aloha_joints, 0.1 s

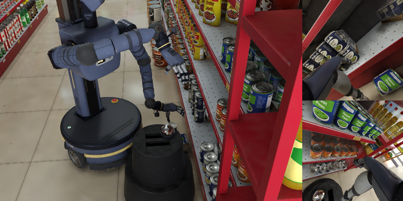R joints 112 11 -92 80 -104 83 -110, 604 28 780, 0 0 -100, 100 0 0, 96, tips 15 -12 123, 21 106 124, 4 106 125, -13 107 122, -28 104 102. L joints -11 34 -44 88 137 77 -65, 337 367 209, 18 33 -92, -61 -70 -37, 91, tips 15 6 124, 21 -100 125, 4 -100 125, -12 -100 122, -28 -100 104. Torso joints 313. Camera 1346 -924 1466, -57 60 -56, 74 67 -4
[-0.186, 0.595, -0.760, 1.540, 2.397, 1.345, -1.127, 0.94, 0.015, 0.006, 0.124, 0.021, -0.100, 0.125, 0.004, -0.100, 0.125, -0.012, -0.100, 0.122, -0.028, -0.100, 0.104, 1.951, 0.193, -1.598, 1.392, -1.815, 1.450, -1.924, 1.00, 0.015, -0.012, 0.123, 0.021, 0.106, 0.124, 0.004, 0.106, 0.125, -0.013, 0.107, 0.122, -0.028, 0.104, 0.102, 0.313]

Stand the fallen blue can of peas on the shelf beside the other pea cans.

[-0.191, 0.604, -0.757, 1.563, 2.403, 1.355, -1.137, 0.94, 0.015, 0.006, 0.125, 0.021, -0.100, 0.125, 0.004, -0.100, 0.125, -0.013, -0.100, 0.122, -0.028, -0.100, 0.104, 1.957, 0.193, -1.591, 1.387, -1.809, 1.458, -1.930, 1.00, 0.015, -0.012, 0.123, 0.021, 0.106, 0.124, 0.004, 0.106, 0.125, -0.013, 0.107, 0.122, -0.028, 0.104, 0.102, 0.288]
